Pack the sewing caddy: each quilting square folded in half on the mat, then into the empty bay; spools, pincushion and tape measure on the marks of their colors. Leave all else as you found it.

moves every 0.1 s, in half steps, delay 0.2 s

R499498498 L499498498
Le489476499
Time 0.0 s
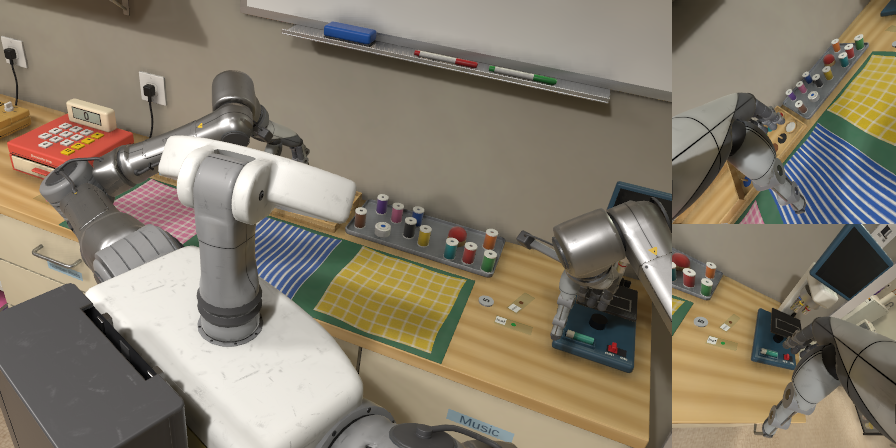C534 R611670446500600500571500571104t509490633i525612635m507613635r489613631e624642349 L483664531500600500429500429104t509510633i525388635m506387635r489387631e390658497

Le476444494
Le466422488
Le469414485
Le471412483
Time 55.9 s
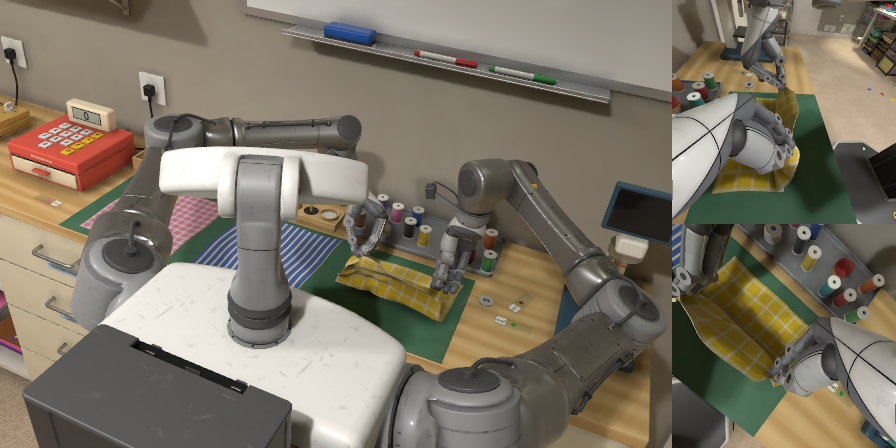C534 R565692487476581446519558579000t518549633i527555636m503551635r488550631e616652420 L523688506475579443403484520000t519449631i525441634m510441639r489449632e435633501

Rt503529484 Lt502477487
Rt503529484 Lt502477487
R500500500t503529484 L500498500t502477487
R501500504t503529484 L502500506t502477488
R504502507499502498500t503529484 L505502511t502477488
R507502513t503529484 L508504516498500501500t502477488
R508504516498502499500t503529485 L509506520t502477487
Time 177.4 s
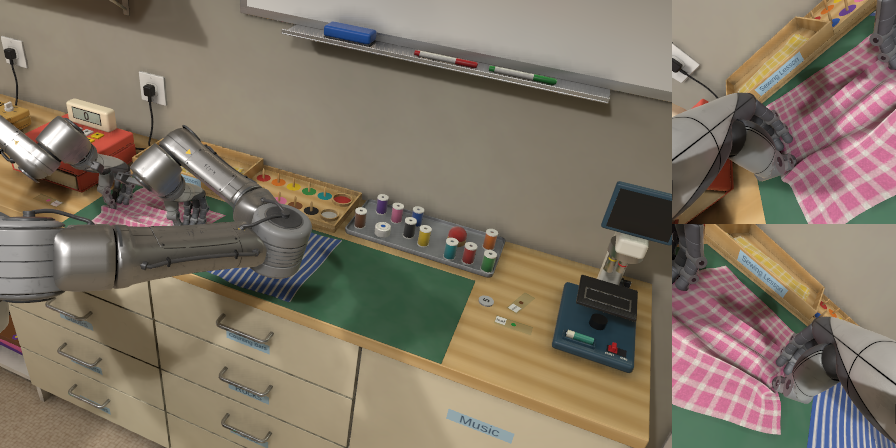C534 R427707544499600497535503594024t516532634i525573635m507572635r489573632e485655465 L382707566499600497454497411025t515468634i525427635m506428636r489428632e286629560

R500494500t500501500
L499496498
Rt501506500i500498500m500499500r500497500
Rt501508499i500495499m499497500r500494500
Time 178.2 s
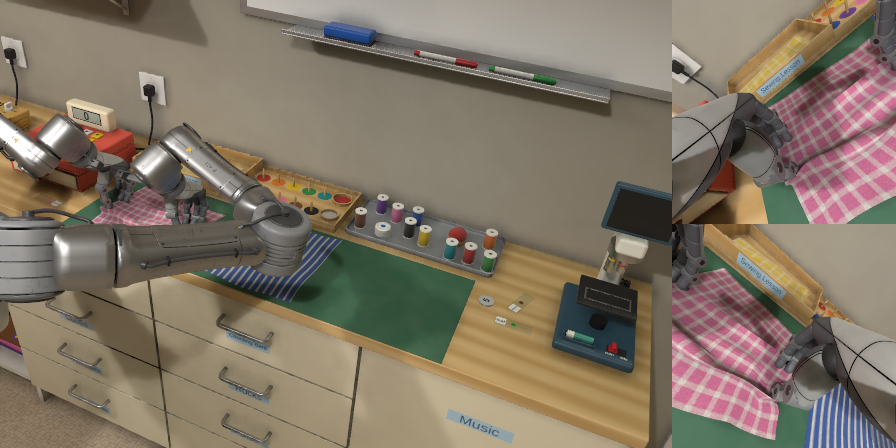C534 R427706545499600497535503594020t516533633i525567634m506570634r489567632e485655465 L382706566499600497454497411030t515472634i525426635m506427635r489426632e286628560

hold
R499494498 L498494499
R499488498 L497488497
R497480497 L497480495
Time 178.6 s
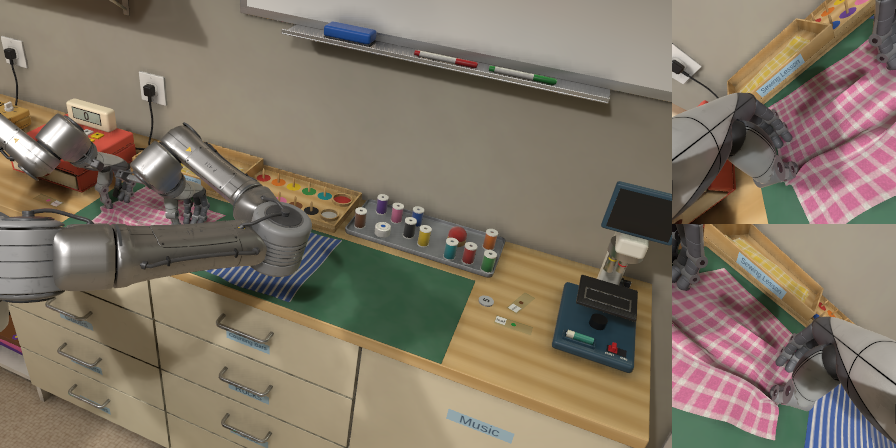C534 R427706545499600497535503594029t515528634i525573636m506573635r489574632e486655465 L382706566499600497454497411030t515472634i525426635m506427635r489426632e286628560

R496472493 L496472493
R496466493 L496466491e497474497
R496466493 L497464490e501470498
R496466493 L497466490
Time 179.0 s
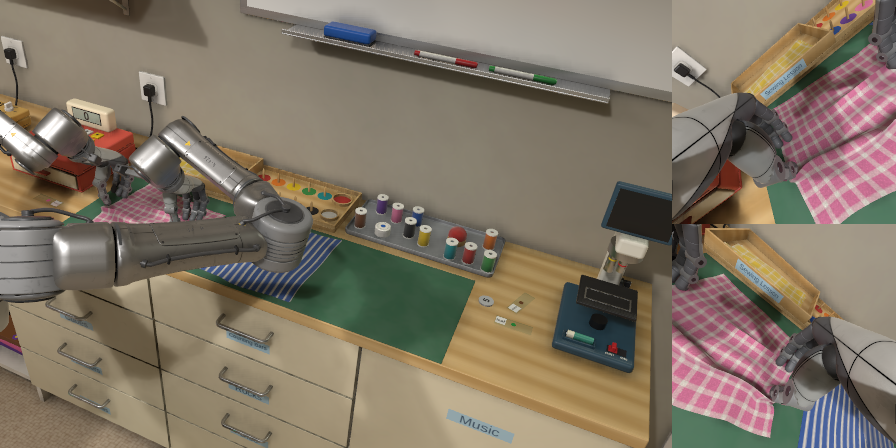C534 R426701544499600498535503594029t515528634i525574636m506573635r489574632e486652466 L381701565499600498454497411030t515472634i525426635m506426635r489426632e285624560

R496464493 L496464493
R496472493 L494474493
R499478496 L497478495
R499486496 L499486496
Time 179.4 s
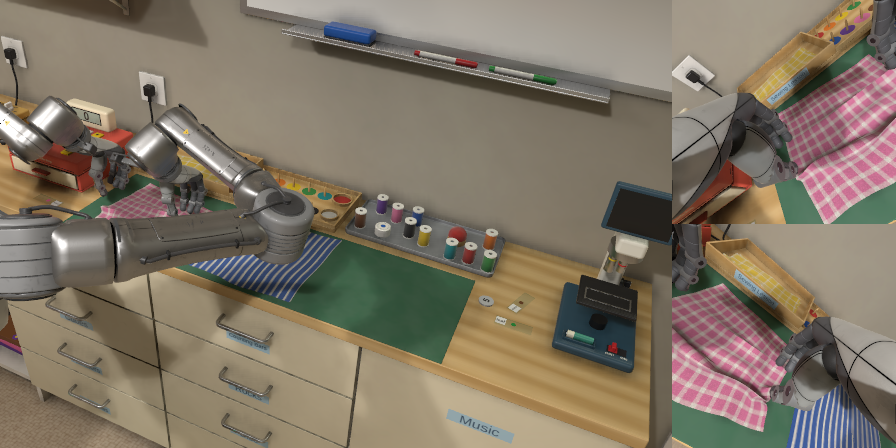C534 R426694542499600498535503594029t515528634i525574636m506573635r489574632e486648466 L381694564499600497454497411030t515472634i525426635m506426635r489426632e284619559

hold
hold
L499498496m500499500
R497498495496500501500t500497500i500503500m500503500r500503500 L496498491499500502500t499504500i500496500m500496500r500496500
R495500489494498502500t499494500i500507500m500507500r500507500 L492498486495500503500t499507500i500493500m500493500r500493500
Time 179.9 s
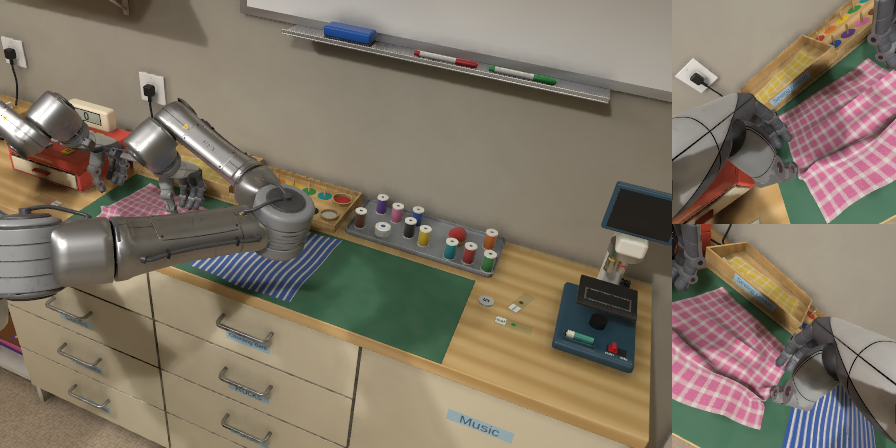C534 R426693542499600497535503594029t515528634i525574636m506573635r489574632e487647466 L381693563499600497454497411030t515472634i525426635m506426635r489426632e284618559

R492500484491498504500t499494500 L490500478491500504500
R488502478487498505500 L486504471487500505500
R488506476485500506500 L485508467486500508500
R485510475485500504500t500499500 L485510465486500508500
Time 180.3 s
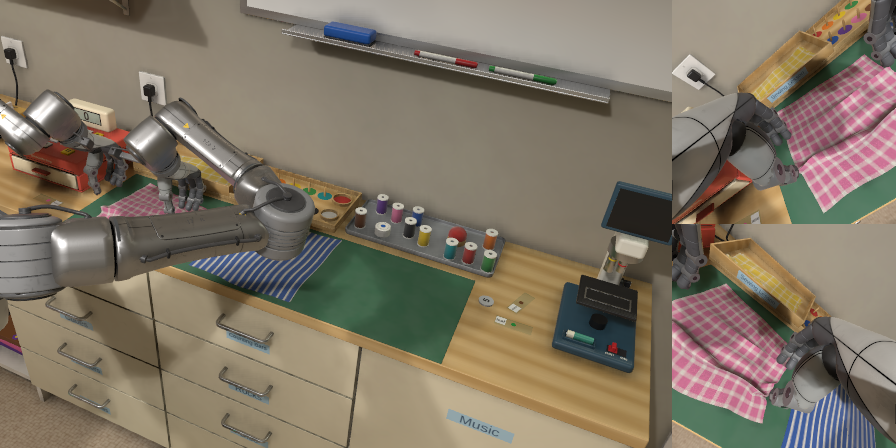C534 R424693539496599491534510594042t514522634i525580636m506580635r489581632e486647466 L379693559496600491454490412043t514479634i525419635m506420635r489419632e283617559

R485514473488498503500 L484512463489500507500e504494499
R485514473491498504500 L484514463491500504500
R484516471 L487516464
R485518473 L487518464
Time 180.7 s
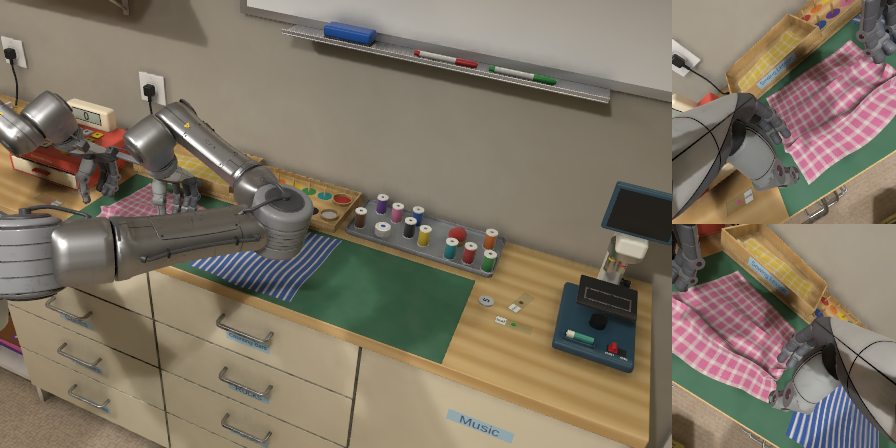C534 R421696533493598482533520592043t514521634i525580636m506580635r489581632e486648467 L375696551491598483455481413044t514479634i525419635m506419635r489419632e284616558

R487522474 L488524470
R488522478498500501500 L492524475
R490518486 L493522481
R494512491 L495514487
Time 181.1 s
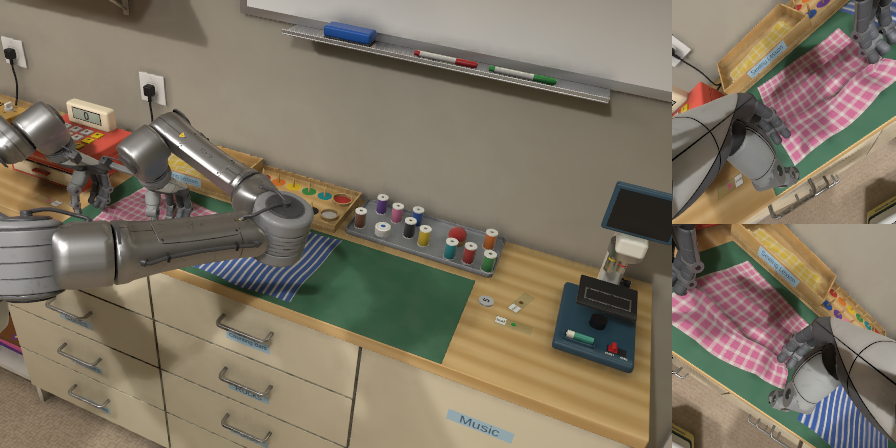C534 R419700528493598481533520592043t514521634i525580636m506580635r489581632e486651466 L373700545491598482455480413044t514479634i525419635m506419635r489419632e284620559

R496506493 L496508493
hold
hold
hold
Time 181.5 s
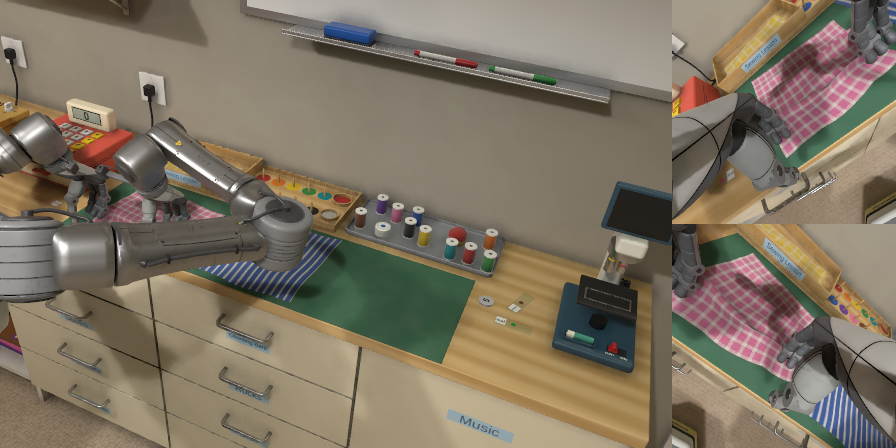C534 R418703527493598480533521592043t514521634i525580636m506580635r489581632e486652465 L372703543491598482455480413044t514479634i525419635m506419635r489419632e284622559

R500502500 L499502498
R499508498 L499506498
R498514499 L499510498
R498516499 L500514500
R499514498 L500512500
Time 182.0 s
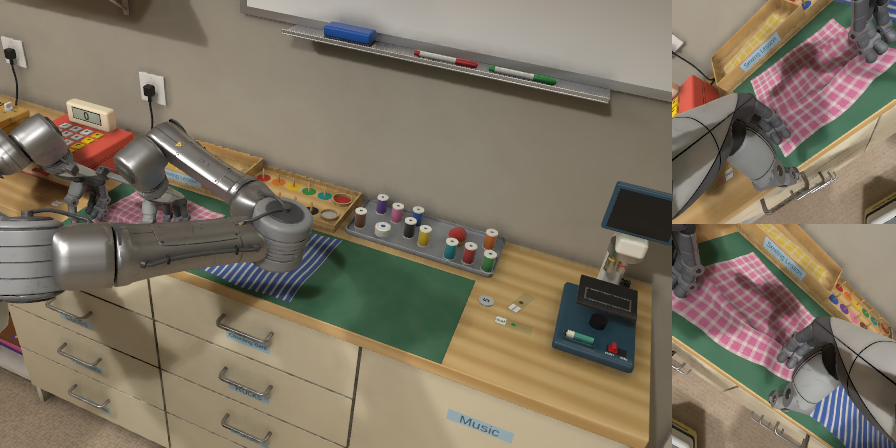C534 R418704527493598480533521592043t514521634i525580636m506580635r489581632e486653465 L372705543491598482455480413044t514479634i525419635m506419635r489419632e284624560

R499508498 L498508499
R499504498
hold
hold
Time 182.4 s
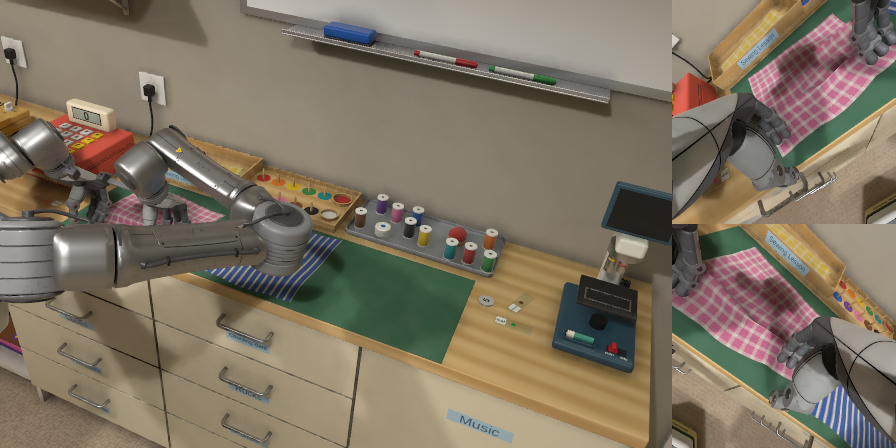C534 R418706527493598481533521592043t514521634i525580635m506580635r489581632e486654465 L372706543491598482455480413044t514479634i525419635m506419635r489419632e284625560

Rm501501501 Li500501500
hold
R497500495i500501500 L499500496
R496500491 L498500494
R494500485 L496500491i499501500
R493502479 L495502489i499502500
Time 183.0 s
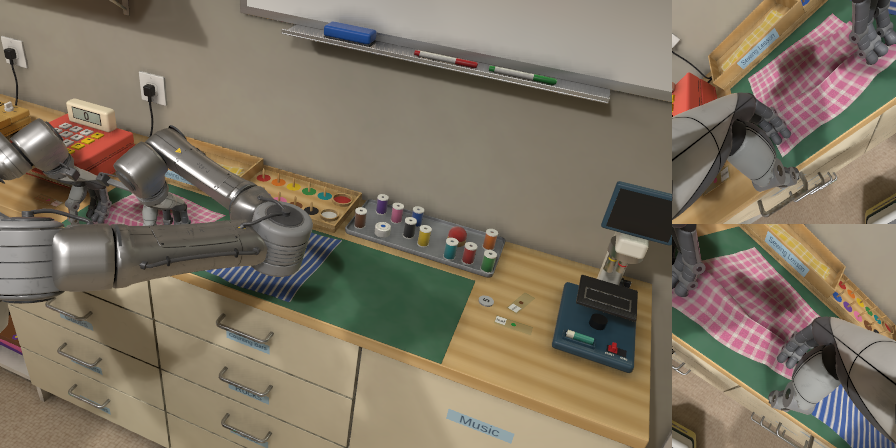C534 R418706527493598481533520592044t514521634i525581635m507581636r489581632e486654465 L372706543491598482455480413044t514479634i525419635m506419635r489419632e285625560

R490502478 L493502487
R490502476i500499500m499498500e499514496 L493502487i500503500
R489502474e499512496 L493502487i500504500e504494499
R492502475m499497499 L492502486e506496498
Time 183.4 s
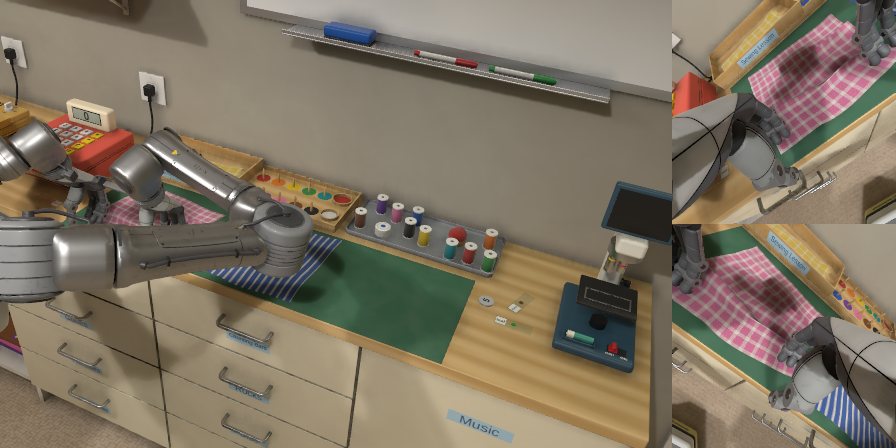C534 R416706523493598481533520592045t514521634i525581635m507583636r489581632e486655464 L371706541491598482455480413045t514479634i524417635m506419635r489419632e284626560

R492502475 L492502486i500505500
R490502476m500497499 L493502487
R490502476m500499500 L493502487
R490502478i500497500m500500501 L495502487
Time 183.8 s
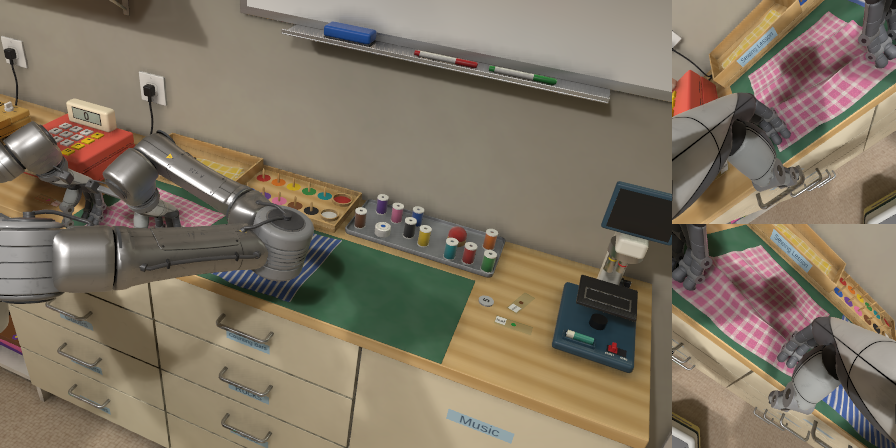C534 R415706519493598481533520592044t514521634i525583636m506580635r489581632e487656463 L370706539491598482455480413044t514479634i525420636m506419635r489419632e284625560

R493502481i500496500 L496502491
R494502485i500495500m500501500 L496502493
hold
Ri500495500 Li500502499
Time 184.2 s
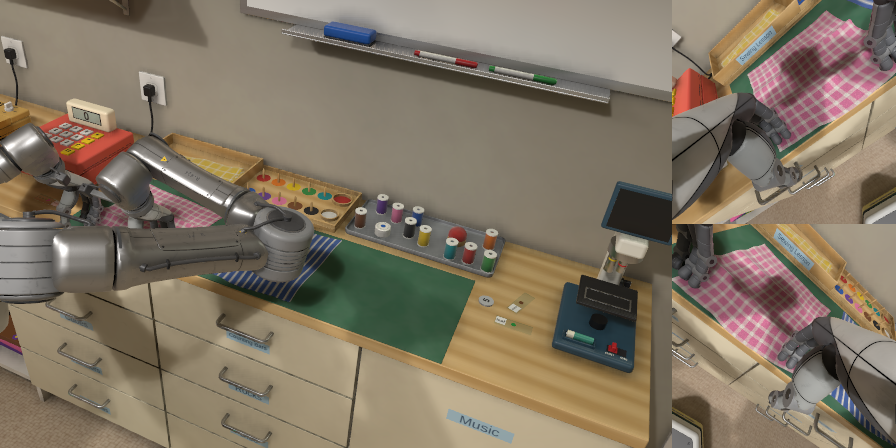C534 R413706515493598481533520592044t514521634i525583636m506580636r489581632e487656463 L370706538491598482455480413044t514479634i525420636m506419635r489419632e284625560

Ri500495499
hold
hold
Ri499498500
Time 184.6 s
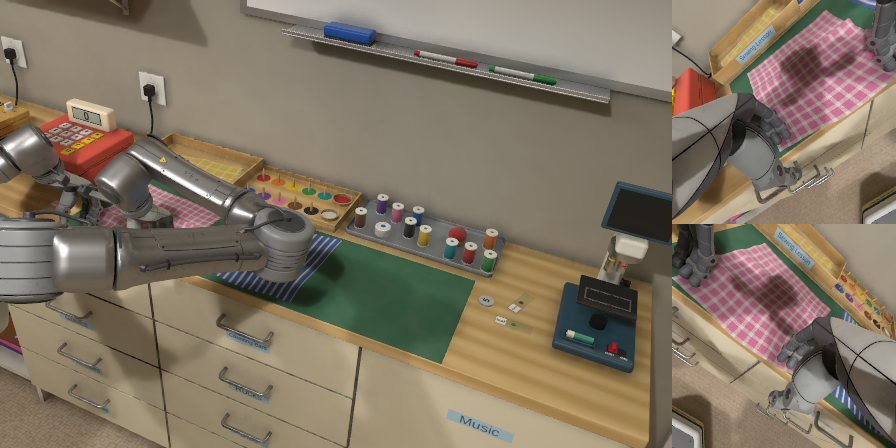C534 R413707515493598481533521592043t514521634i525580635m506581635r489581632e487656463 L369707538491598482455480413043t514479634i525421635m506419635r489419632e284626560

R499498498t500498500i499501500m500501500r500502500 L497498497t500502500i500497500m500498500r500498499
R500492500t499495500i500507501m501505501r500505500 L499492498t499505500i500493500m500494500r500494499
R501484502t499492499i500511500m501509500r500508500 L500484500t499507500i500490501m500490500r500492500
R502474506t499494500m500507500 L501474504t499506500m500493500
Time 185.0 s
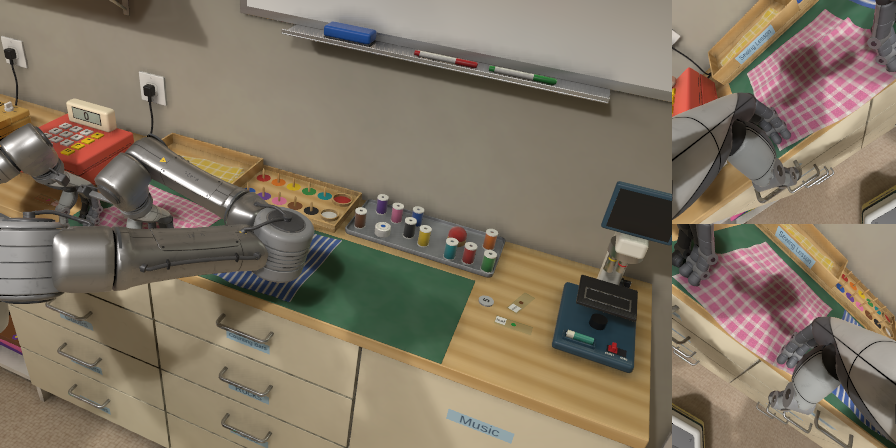C534 R413706515493598480533521592045t513519634i524580635m506582635r489583632e487656463 L369706537491598482455480413047t513481634i525419635m506417635r489417631e284625560

R505466511i500505500 L503466510m500498500
R510466522 L507466519
R514472529m500499500 L511472526
R515478535501500498500 L515478533
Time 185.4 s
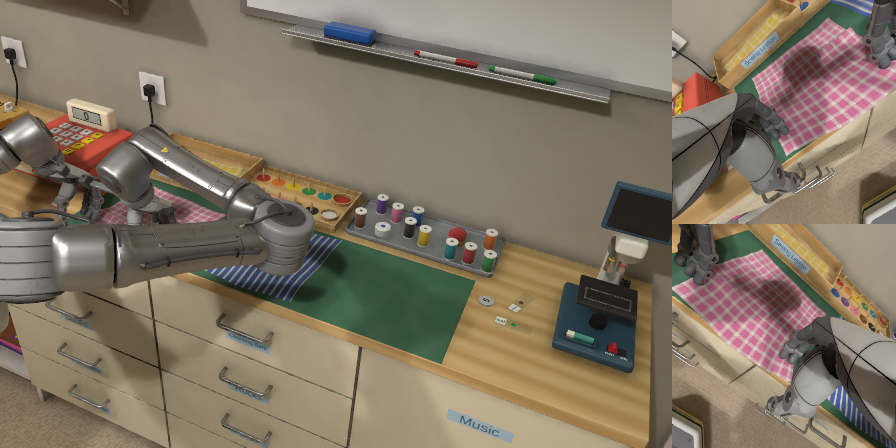C534 R414700518493598480533521592059t512513634i525589635m506589635r489589632e487652464 L370700540491598482455480413059t512487634i525411636m506411635r489411632e283620559

R518482539 L516482537502500499500
R518486539504500499500 L516486539e504486499
R518490539 L516488539
R518492539 L516490539504500499500
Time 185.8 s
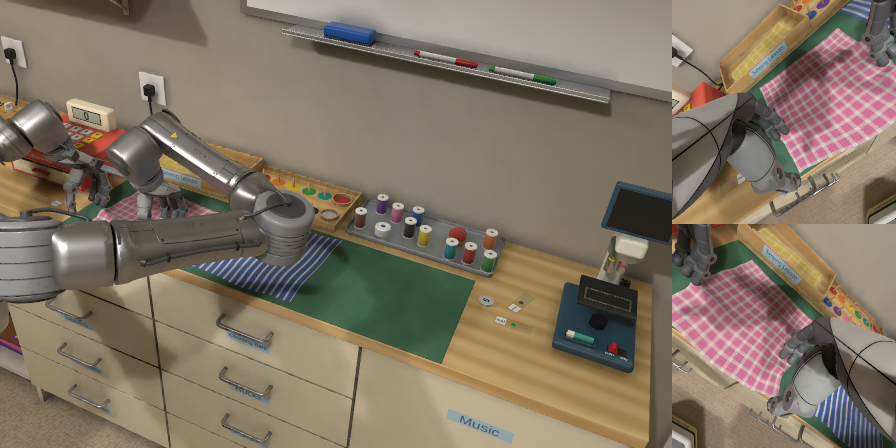C534 R418696526494598481533520592059t512513634i525589636m506589635r489589632e487649465 L374697548491598482455480413059t512487634i525411636m506411635r489411632e283617558

R516492539502500499500 L514492540
R516494537504500499500 L514496538
R515496533 L513498536501500498500
R512498524 L511498526
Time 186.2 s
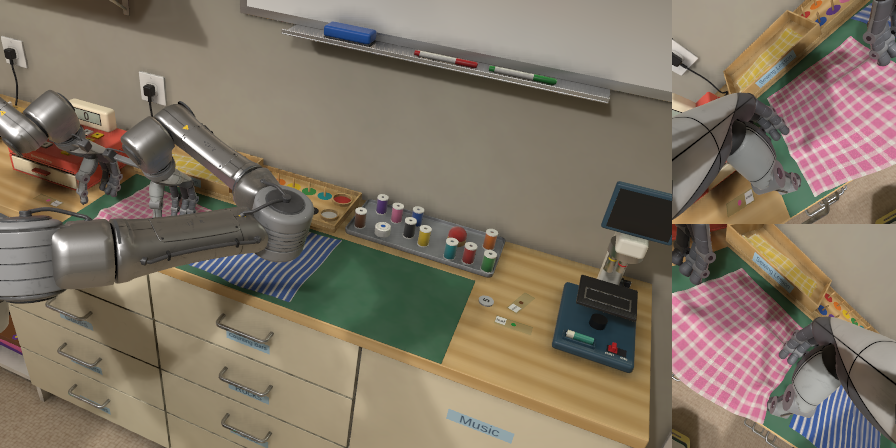C534 R422695535494598482533519593059t512513634i525589636m506588635r489589632e486648467 L377695557491598483455481413059t512487634i525411636m506411635r489411632e284616559

R508498516 L506498517
L504498507502500499500
R498498501502500499500 L501498502
R498500499
